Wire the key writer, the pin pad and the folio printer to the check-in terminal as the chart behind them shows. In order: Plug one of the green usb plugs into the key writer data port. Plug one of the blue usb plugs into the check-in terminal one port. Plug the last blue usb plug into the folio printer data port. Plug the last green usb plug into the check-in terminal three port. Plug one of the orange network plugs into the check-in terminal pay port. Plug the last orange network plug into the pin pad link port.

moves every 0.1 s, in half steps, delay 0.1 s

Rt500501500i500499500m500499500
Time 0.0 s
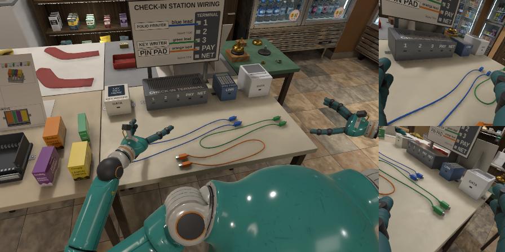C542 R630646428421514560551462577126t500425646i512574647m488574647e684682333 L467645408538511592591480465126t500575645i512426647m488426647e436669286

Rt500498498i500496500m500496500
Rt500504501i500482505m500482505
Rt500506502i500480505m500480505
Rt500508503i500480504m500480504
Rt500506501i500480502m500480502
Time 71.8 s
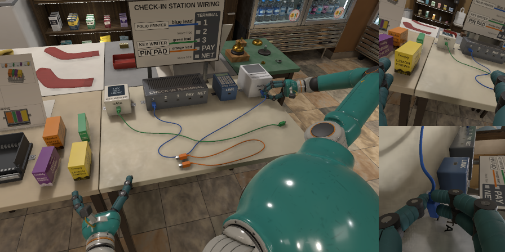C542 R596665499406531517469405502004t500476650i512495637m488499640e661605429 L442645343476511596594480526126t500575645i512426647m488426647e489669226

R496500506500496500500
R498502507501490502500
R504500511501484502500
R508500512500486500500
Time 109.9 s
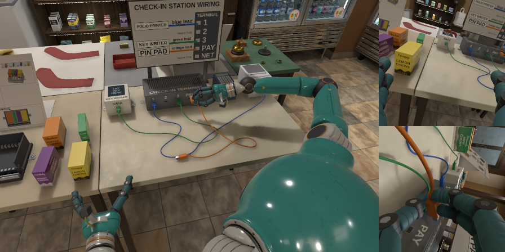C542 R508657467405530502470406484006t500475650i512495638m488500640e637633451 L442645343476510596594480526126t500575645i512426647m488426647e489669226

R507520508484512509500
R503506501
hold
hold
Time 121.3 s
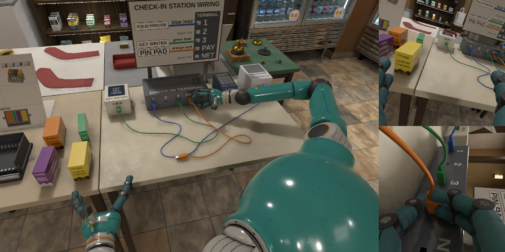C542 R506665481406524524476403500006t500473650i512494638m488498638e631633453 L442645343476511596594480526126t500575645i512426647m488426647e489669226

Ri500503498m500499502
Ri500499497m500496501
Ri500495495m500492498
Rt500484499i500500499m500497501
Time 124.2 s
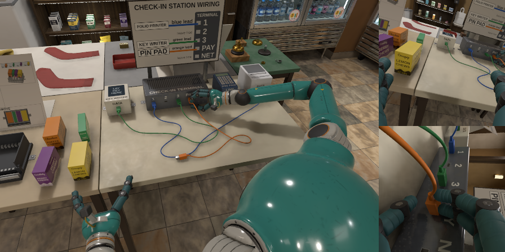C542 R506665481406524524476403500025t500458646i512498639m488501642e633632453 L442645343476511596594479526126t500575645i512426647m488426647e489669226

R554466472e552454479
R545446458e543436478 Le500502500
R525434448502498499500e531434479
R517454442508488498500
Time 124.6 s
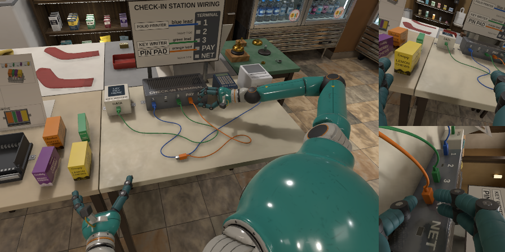C542 R515656474406524525476403500025t500458646i512498639m488501642e642620448 L442645343476510596594480526126t500575645i512426647m488426647e489669226

R518480439516478497500
R519494441522472497500
R517496442522470497500
R515498443522470495500
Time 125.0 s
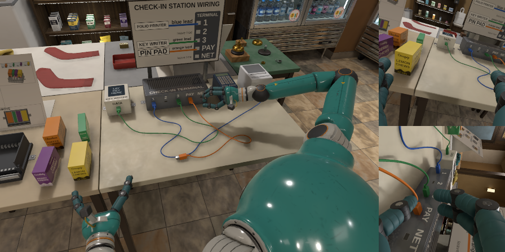C542 R519651462404524514474404487025t500458646i512498639m488501642e646617445 L442645343476510596594480526126t500575645i512426647m488426647e489669226

R513498443523472494500
R509498444523472494500
R508498447523472493500
R505498446525472492500
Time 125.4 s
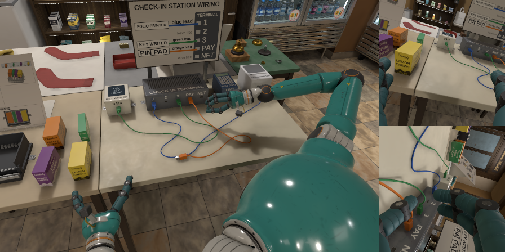C542 R521651448404528496475411463025t500458646i512498639m488501642e649616443 L442645343476510596594480526126t500575645i512426647m488426647e489669226

R504498446525472492500
R502500447524474490500
R502500449524476490500
R499500452523476488500
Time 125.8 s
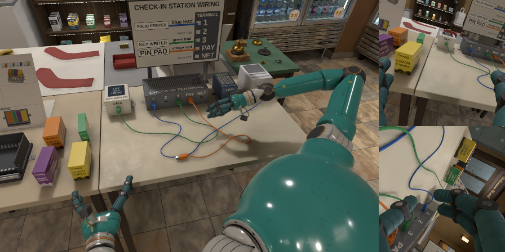C542 R522651436409537484478421442025t500458646i512498639m488501642e648612443 L442645343476511596594480526126t500575645i512426647m488426647e489669226

R497504453525476488500
R495504453527476487500
R493504454527476487500
R490504457527478487500
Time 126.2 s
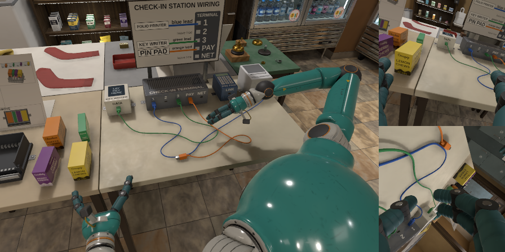C542 R522652427415548477482434427025t500458646i512498639m488501642e645614445 L442645343476511596594480526126t500575645i512426647m488426647e489669226

R489506459527480487500
R487506460527480487500e449530529
R488506462527480485500e438528529
R484506463529482484500
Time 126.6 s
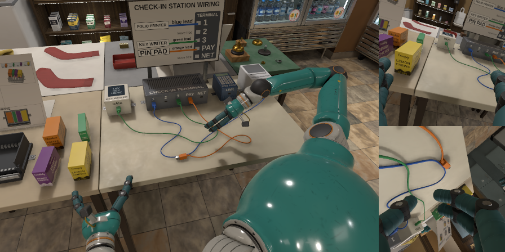C542 R519654417426563476489454412025t500458646i512498639m488501642e632620452 L442645343476511596594480526126t500575645i512426647m488426647e489669226

R482506464529484486500
R481508466529484484500
R479510469530484484500
R477510469530484484500
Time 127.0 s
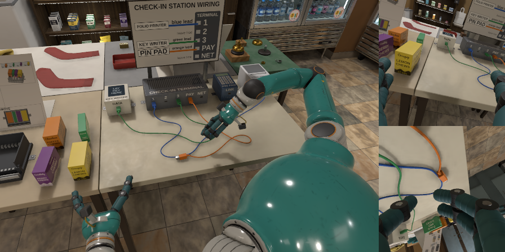C542 R516655410435574481495471404025t500458646i512498639m488501642e619622456 L442645343476511596594480526126t500575645i512426647m488426647e489669226

R476510470530486484500
R474510471530488484500
R472510471530488484500
R470512474530488484500
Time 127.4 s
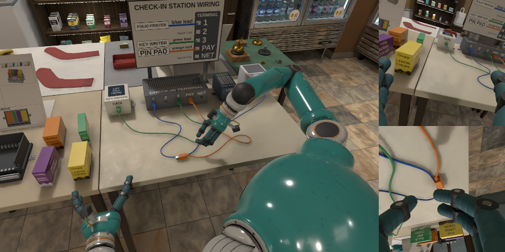C542 R510658403448585494505496400025t500458646i512498639m488501642e591620456 L442645343476511596594480526126t500575645i512426647m488426647e489669226

R471512476530490484500
R469512476533490485500
R467514477533490485500e409468458
R466516480533492485500e414472455
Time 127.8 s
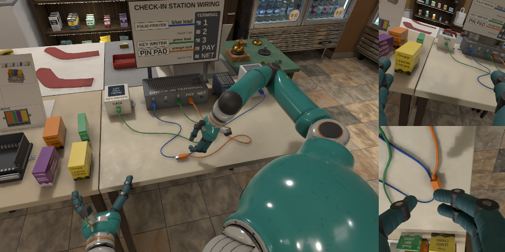C542 R504660399458590509513516402025t500458646i512498639m488501642e575616451 L442645343476511596594480526126t500575645i512426647m488426647e489669226

R467514483529492486500
R480510490518496490500
hold
R500500500
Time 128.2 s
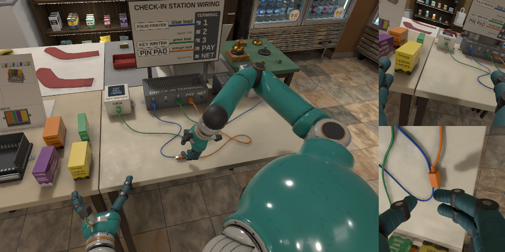C542 R498663396467591526520533408025t500458646i512498639m488501642e559612442 L442645343476511596594479526126t500575645i512426647m488426647e489669226

hold
R500504500
R504530513
R508554525
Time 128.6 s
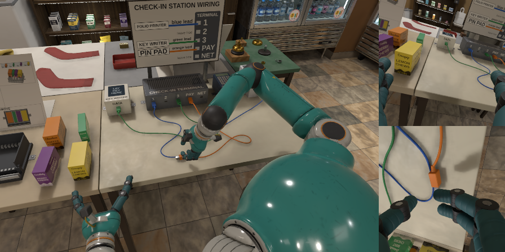C542 R498664396467591525520533408025t500458646i512498639m488501642e560614443 L442645343476510596594480526126t500575645i512426647m488426647e489669226

R506558519
R504546505
R502534499
R500524500
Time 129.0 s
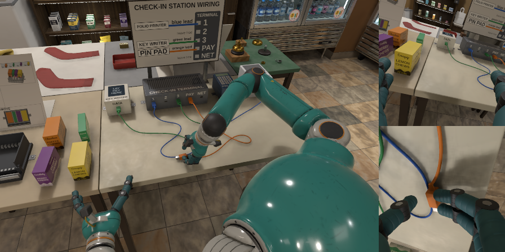C542 R499674399467591526520533408025t500458646i512498639m488501642e561619445 L442645343476511596594480526126t500575645i512426647m488426647e489669226

R500514500
hold
Ri500500501
hold
Ri500501502
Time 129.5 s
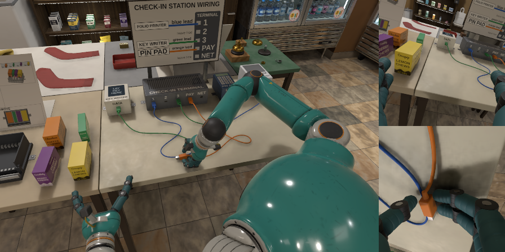C542 R499678399467591526520533408024t500458646i512496639m488501642e561622445 L442645343476511596594480526126t500575645i512426647m488426647e489669226

R500504500i500502502
R500506500i500503503
Ri500505503
R499506503500502500500i500507503
Ri500509504
Ri500510504
